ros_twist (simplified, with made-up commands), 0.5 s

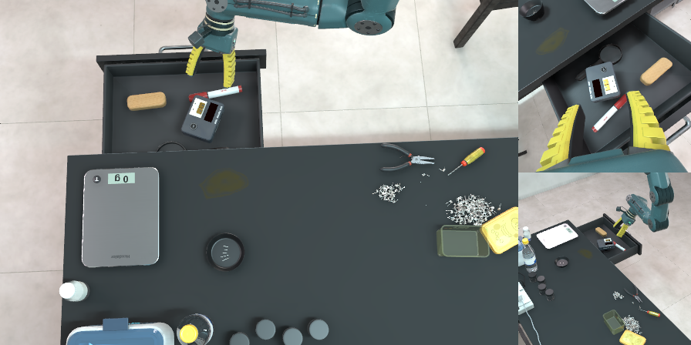R 39 -237 128, 55 -22 -81, -37 -93 0, 68. Base. Camera 555 -144 1339, -23 1 -97, 4 100 0

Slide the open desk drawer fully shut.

twist: {linear: {x: -0.218, y: 0.072, z: -0.014}, angular: {x: 0.00, y: -0.02, z: 0.02}}
gripper: {position: 0.000}
cmd_vel: {linear: {x: 0.000, y: 0.000}, angular: {z: 0.000}}
